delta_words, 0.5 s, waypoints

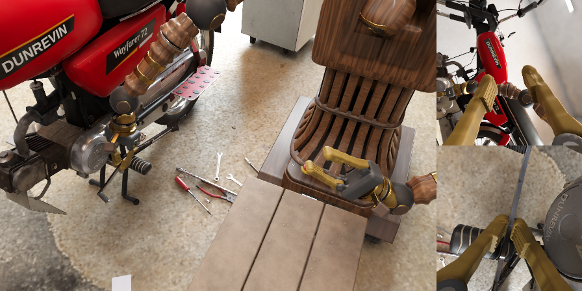R -274 765 659, -20 96 -17, -89 -10 45, 5. L 207 525 458, -86 -50 6, 50 -86 -4, 35. Camera 1064, 0 72 69, 100 -1 0

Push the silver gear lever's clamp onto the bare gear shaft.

R left 14 down 5 away 10 tipaway 2 cw 1 tipleft 5 close 4 L right 0
